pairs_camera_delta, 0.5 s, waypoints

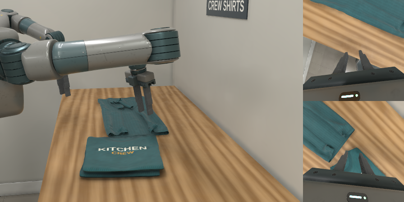R -24 37 1512, 16 91 38, 66 20 -73, 44. L -416 -40 1800, 10 93 34, 66 20 -73, 44. Base. Camera 564, 0 -97 -26

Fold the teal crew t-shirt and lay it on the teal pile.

R: position x=+0 y=+0 z=+0 rotation rx=+0.0 ry=+0.0 rz=+0.0 | L: position x=+0 y=+0 z=+0 rotation rx=-0.1 ry=+0.0 rz=+0.0 | base forward=-16 left=-61 turn_left=+4.4
